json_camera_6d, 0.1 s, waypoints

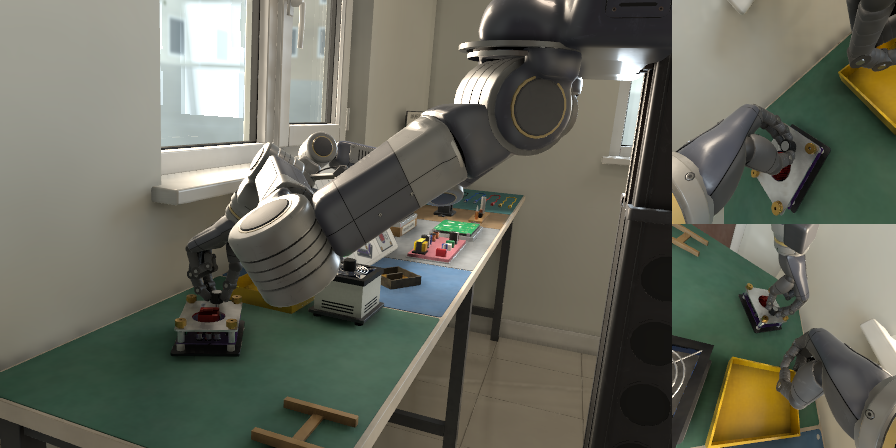R -128 60 1088, -11 98 14, -69 3 -73, 0, tips 16 40 106, 19 51 108, 7 44 68, -10 41 60, -21 40 55. L -198 114 939, -3 99 12, 93 7 -37, 13, tips 15 -32 124, 24 -60 125, 6 -61 125, -10 -43 56, -22 -41 51. Base. Camera 386, 5 -98 -21
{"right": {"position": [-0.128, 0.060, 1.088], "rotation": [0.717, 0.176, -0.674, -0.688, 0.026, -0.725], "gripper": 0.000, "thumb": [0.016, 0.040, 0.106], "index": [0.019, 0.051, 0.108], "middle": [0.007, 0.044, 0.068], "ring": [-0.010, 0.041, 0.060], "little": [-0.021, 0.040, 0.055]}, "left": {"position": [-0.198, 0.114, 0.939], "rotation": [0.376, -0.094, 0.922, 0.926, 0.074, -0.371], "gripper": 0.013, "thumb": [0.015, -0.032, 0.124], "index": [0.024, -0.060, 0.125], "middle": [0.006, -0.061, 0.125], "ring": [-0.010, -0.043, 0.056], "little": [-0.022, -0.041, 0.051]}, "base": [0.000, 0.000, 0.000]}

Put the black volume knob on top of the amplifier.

{"right": {"position": [-0.127, 0.060, 1.087], "rotation": [0.713, 0.179, -0.678, -0.692, 0.024, -0.722], "gripper": 0.000, "thumb": [0.017, 0.041, 0.105], "index": [0.019, 0.049, 0.107], "middle": [0.007, 0.044, 0.068], "ring": [-0.010, 0.041, 0.060], "little": [-0.021, 0.041, 0.054]}, "left": {"position": [-0.198, 0.115, 0.940], "rotation": [0.377, -0.099, 0.921, 0.926, 0.080, -0.370], "gripper": 0.000, "thumb": [0.017, -0.054, 0.116], "index": [0.022, -0.050, 0.121], "middle": [0.006, -0.051, 0.121], "ring": [-0.010, -0.043, 0.056], "little": [-0.021, -0.041, 0.051]}, "base": [0.000, 0.000, 0.000]}
